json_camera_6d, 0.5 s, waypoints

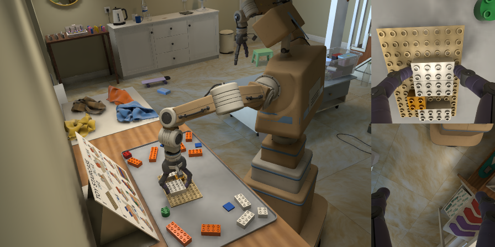R 322 -374 1691, 8 86 50, -57 45 -69, 126, tips 0 -74 146, 0 74 147. L -33 250 1141, 8 86 50, -93 24 -27, 60, tips 0 39 146, 0 -38 146. Base. Camera 814, -8 -86 -50
{"right": {"position": [0.322, -0.374, 1.691], "rotation": [0.820, 0.223, -0.526, -0.566, 0.450, -0.691], "gripper": 0.126, "thumb": [0.000, -0.074, 0.146], "index": [0.000, 0.074, 0.147]}, "left": {"position": [-0.033, 0.250, 1.141], "rotation": [0.354, 0.442, -0.824, -0.932, 0.243, -0.270], "gripper": 0.060, "thumb": [0.000, 0.039, 0.146], "index": [0.000, -0.038, 0.146]}, "base": [0.000, 0.000, 0.000]}

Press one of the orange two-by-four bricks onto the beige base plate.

{"right": {"position": [0.322, -0.374, 1.691], "rotation": [0.820, 0.224, -0.526, -0.566, 0.449, -0.692], "gripper": 0.126, "thumb": [0.000, -0.074, 0.146], "index": [0.000, 0.074, 0.147]}, "left": {"position": [-0.024, 0.206, 1.162], "rotation": [0.307, 0.453, -0.837, -0.948, 0.221, -0.228], "gripper": 0.095, "thumb": [0.000, 0.056, 0.145], "index": [0.000, -0.056, 0.146]}, "base": [0.000, 0.000, 0.000]}
